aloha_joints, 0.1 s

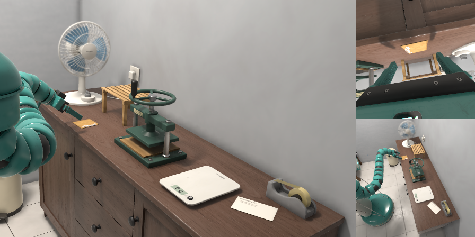R joints -32 27 -25 6 -56 -30 68, 569 435 804, 77 7 -64, -9 100 0, 103. Torso joints 437. Camera -41 -1012 1375, 59 73 -35, 79 -61 8
[-0.563, 0.471, -0.442, 0.098, -0.970, -0.522, 1.184, 0.94, 0.437]

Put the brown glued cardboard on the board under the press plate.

[-0.609, 0.472, -0.389, 0.081, -0.941, -0.491, 1.211, 0.94, 0.437]
